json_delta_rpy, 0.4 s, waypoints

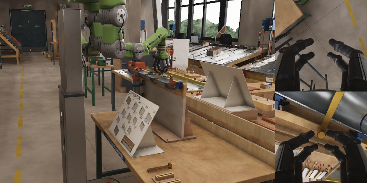R 505 52 374, 8 7 -99, -43 90 3, 26, tips 18 -22 146, 18 20 146, -18 15 146, -18 -15 146. L 32 591 352, 0 0 -100, -82 57 0, 33, tips 19 24 146, 18 -25 147, -18 -24 147, -18 24 147. Base. Camera -346 -1557 647, 38 90 -22, 92 -38 2

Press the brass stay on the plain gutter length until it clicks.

{"right": {"position": {"x": 0.5, "y": 0.4, "z": 11.7}, "grip": 0.20, "thumb": {"thumb_x": 0.0, "thumb_y": 0.8, "thumb_z": 0.5}, "index": {"index_x": 0.0, "index_y": 1.2, "index_z": 0.1}, "middle": {"middle_x": 0.0, "middle_y": 5.4, "middle_z": 0.3}, "ring": {"ring_x": 0.0, "ring_y": -4.1, "ring_z": 0.4}}, "left": {"position": {"x": -0.2, "y": -0.4, "z": 0.1}, "thumb": {"thumb_x": 0.2, "thumb_y": -0.3, "thumb_z": -0.3}, "index": {"index_x": 0.0, "index_y": -0.8, "index_z": 0.0}, "middle": {"middle_x": 0.0, "middle_y": 0.8, "middle_z": -0.6}, "ring": {"ring_x": 0.0, "ring_y": -0.3, "ring_z": 0.0}}}
